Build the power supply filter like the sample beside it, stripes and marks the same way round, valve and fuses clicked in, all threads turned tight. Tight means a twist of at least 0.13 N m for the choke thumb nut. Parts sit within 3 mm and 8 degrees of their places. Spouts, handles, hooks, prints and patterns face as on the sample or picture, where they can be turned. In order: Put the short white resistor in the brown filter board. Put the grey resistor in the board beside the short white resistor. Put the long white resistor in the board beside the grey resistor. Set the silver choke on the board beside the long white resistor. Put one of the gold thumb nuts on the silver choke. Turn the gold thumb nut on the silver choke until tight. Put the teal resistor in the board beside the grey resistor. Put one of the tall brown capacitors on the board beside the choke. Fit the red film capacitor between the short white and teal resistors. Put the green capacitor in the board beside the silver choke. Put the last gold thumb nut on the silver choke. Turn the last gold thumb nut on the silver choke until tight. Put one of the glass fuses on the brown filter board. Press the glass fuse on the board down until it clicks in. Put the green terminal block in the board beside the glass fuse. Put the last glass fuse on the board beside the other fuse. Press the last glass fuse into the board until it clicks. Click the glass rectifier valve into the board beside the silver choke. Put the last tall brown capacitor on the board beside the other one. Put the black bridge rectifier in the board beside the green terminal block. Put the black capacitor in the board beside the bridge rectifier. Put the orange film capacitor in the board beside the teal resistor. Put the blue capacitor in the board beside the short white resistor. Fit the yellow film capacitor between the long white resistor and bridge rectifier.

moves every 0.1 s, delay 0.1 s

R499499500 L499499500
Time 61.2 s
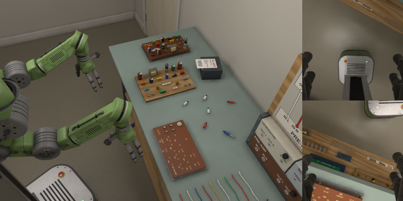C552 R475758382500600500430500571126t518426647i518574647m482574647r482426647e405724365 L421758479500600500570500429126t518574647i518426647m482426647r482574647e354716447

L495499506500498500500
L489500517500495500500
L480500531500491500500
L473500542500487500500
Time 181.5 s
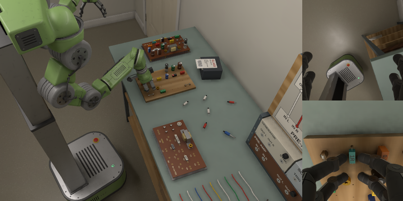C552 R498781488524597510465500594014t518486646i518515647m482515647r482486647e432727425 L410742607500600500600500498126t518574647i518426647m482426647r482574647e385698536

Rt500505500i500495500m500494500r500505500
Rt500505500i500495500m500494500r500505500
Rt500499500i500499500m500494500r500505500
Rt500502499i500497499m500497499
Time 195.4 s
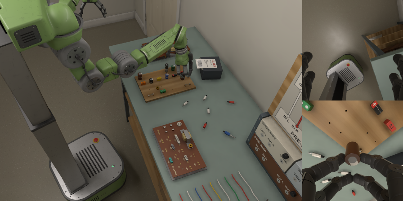C552 R548762491523597490544499590019t519483647i518518646m482507643r482493643e471707454 L410742607500600500600500498126t518574647i518426647m482426647r482574647e384697536

R501496429499522500500
R501496427499522500500
R501496428500522500500
R501495428500522501500
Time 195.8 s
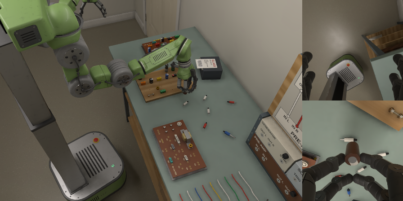C552 R549760462519597483569499573019t519483647i518518646m482507643r482493643e467709441 L410742607500600500600500498126t518574647i518426647m482426647r482574647e384697536

R502496429499522501500
R502496429499522500500
R501496429499522500500
R501495429499522500500
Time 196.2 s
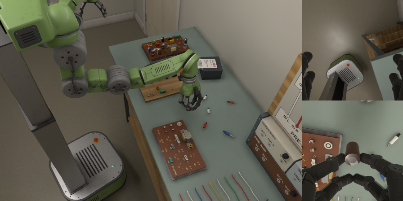C552 R550759433513597478588499548019t519483647i518518646m482507643r482493643e467709432 L410742607500600500600500498126t518574647i518426647m482426647r482574647e384697536

R501495429499522500500
R501496429499522500500
R501498430499521500500
R501502434499520500500e515498477
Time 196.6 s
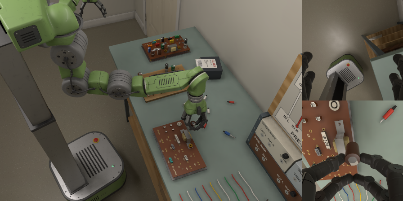C552 R550757404505597475598500519019t519483647i518518646m482507643r482493643e470706423 L410742607500600500600500498126t518574647i518426647m482426647r482574647e384697536

R501510445500517499500e513502480
R500517459500512499500e510505484 Le501501501
R500520475499507500500
R499520488499503500500
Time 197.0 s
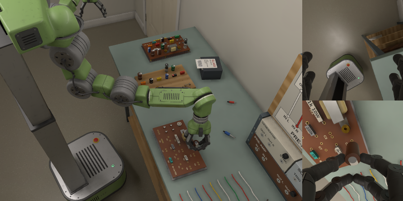C552 R550762383499597475600500497019t519483647i518518646m482507643r482493643e475706414 L410742606500600500600500498126t518574647i518426647m482426647r482574647e385697536

R500515496499501499500
R499509498
R499503500
R498501500
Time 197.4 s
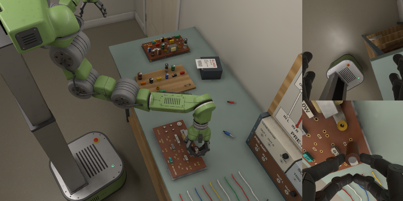C552 R551768381499597474600500496019t519483647i518518646m482507643r482493643e476709413 L410742607500600500600500498126t518574647i518426647m482426647r482574647e385697536

hold
hold
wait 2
R499499501
R499499502
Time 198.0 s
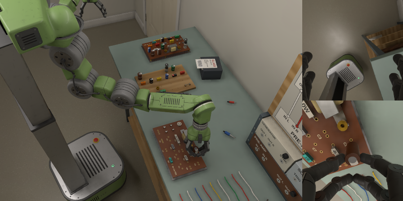C552 R551768381499597474600499496019t519483647i518518646m482507643r482493643e475709413 L410742607500600500600500498126t518574647i518426647m482426647r482574647e385697536

hold
R498499500500501500500
hold
R499499500
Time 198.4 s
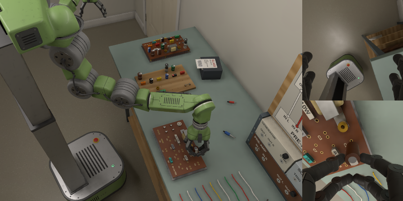C552 R550768381499597474600500495019t519483647i518518646m482507643r482493643e475709414 L410742607500600500600500498126t518574647i518426647m482426647r482574647e385697536

R499502500501499500500
R499507499501498501500
R499511498501498502500
R499511499
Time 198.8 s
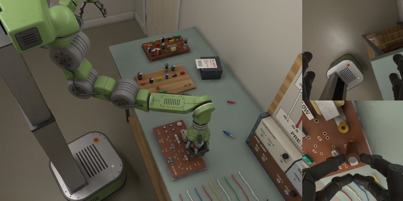C552 R550770381499597475600501497019t519483647i518518646m482507643r482493643e475709413 L410742607500600500600500498126t518574647i518426647m482426647r482574647e385697536

R499509500
R499504500
hold
hold
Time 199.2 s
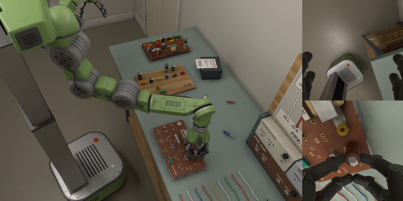C552 R550773381498597475600502497019t519483647i518518646m482507643r482493643e476710413 L410742607500600500600500498126t518574647i518426647m482426647r482574647e385697536

Rt500506498i500492498m500499500r500501500
Rt500501500i500499500m500499500r500501500
Rt500499500i500501500m500501500r500499500
Rt500498500i500501500m500502500r500498500
Rt500498500i500502500m500503500r500497500
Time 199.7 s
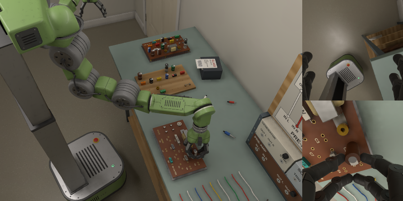C552 R550773381498597475600501497023t519481647i518520647m482508643r482493643e476710413 L410742607500600500600500498126t518574647i518426647m482426647r482574647e385697536

Rt500498500i500502500m500503500r500497500
Rt500496500i500504500m500508502r500491502
Rt500497500i500502500m500510503r500489503
Rm500510503r500490503
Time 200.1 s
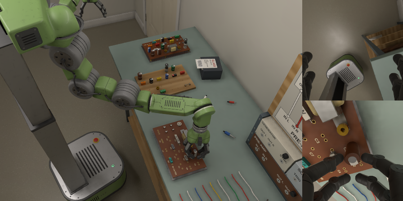C552 R550773381498597475600501497029t519478647i518523647m482514644r482486644e476710413 L410742607500600500600500498126t518574647i518426647m482426647r482574647e385697536

hold
R499494501m500504501r500496501
R499483504500499500500
R499478516500494500500t500502499i500498499m500499500r500501500
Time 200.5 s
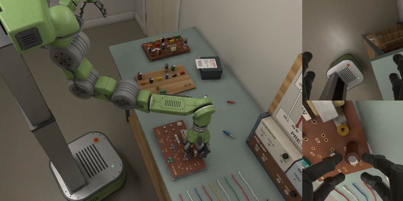C552 R550772382498597475600501497030t519477647i518523647m482522646r482478647e476710413 L410742607500600500600500498126t518574647i518426647m482426647r482574647e385697536

R499482537500485500500t500506498i500493498m500494498r500507498
R498492556500477500500t500503500i500498500m500499500r500502500
R498498565499474500500t500501500i500499500m500499500r500501500
R498501567500473500500t500504499i500494499m500494499r500506499
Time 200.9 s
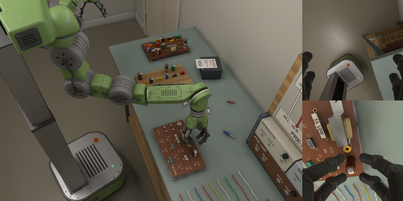C552 R550766398504597475598501521023t519481646i518519646m482519646r482481646e472710419 L410742606500600500600500498126t518574647i518426647m482426647r482574647e385697536

R498502567501473500500t500501500i500499500m500501500r500500501
R499502567501472500500t500503499i500495499m500496499r500504499
R499503567501472500500t500499501i500502501m500502501r500498501
R499503566501472500500
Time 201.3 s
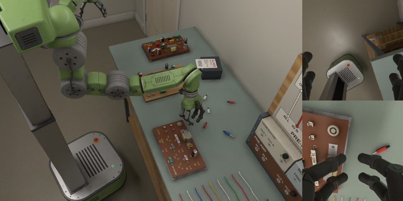C552 R550767426513597478583501556017t519483646i518516646m482517645r482484646e466712427 L410742607500600500600500498126t518574647i518426647m482426647r482574647e385697536

R499503566501473500500
R499502567501473500500
R499502567501473500500r500499500
R499503566501472500500
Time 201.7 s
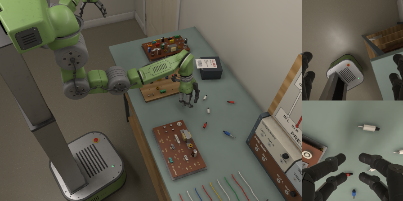C552 R550768454520597485555501583020t519482647i518518647m482518646r482482647e465713435 L410742607500600500600500498126t518574647i518426647m482426647r482574647e385697536

R500502566501472499500
R500502566501472499500
R499502566501473500500
R499502565501473500500
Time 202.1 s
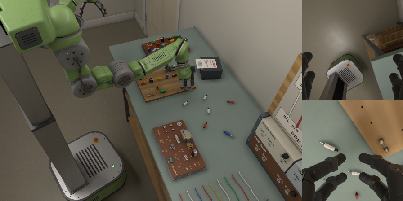C552 R550769482525597494519501598020t519482647i518518647m482518646r482482647e468713444 L410742607500600500600500498126t518574647i518426647m482426647r482574647e384697536

R500502565501472500500
R500504562502473500500
R500505556502477500500
R500508543501482500500
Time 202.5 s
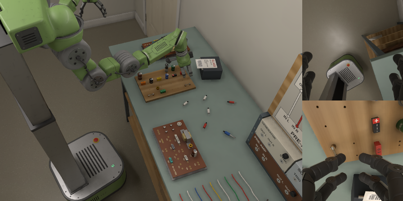C552 R550771509525597504481501598021t519482647i518518647m482518646r482482647e473709456 L410742607500600500600500498126t518574647i518426647m482426647r482574647e384697536

R500510527501488500500
R500510514501493500500
R500507506501496500500
R500504502
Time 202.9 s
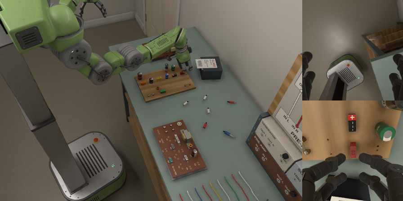C552 R550775520524597508466501594021t519482647i518518647m482518646r482482647e477706464 L410742607500600500600500498126t518574647i518426647m482426647r482574647e384697536

hold
R500500499
hold
hold
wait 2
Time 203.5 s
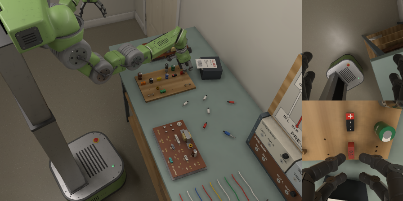C552 R550776521524597509465500594021t519482647i518518647m482518646r482482647e477706464 L410742607500600500600500498126t518574647i518426647m482426647r482574647e384697536

R500499497
hold
hold
hold
R499504498
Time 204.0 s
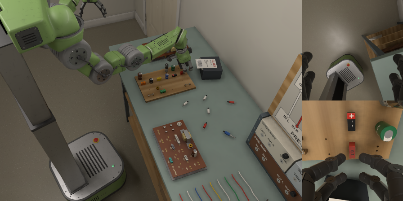C552 R550776520524597509465500594021t519482647i518518647m482518646r482482647e478706464 L410742607500600500600500498126t518574647i518426647m482426647r482574647e384697536

R499509498
R500511498
R500508498
R500505498500499499500
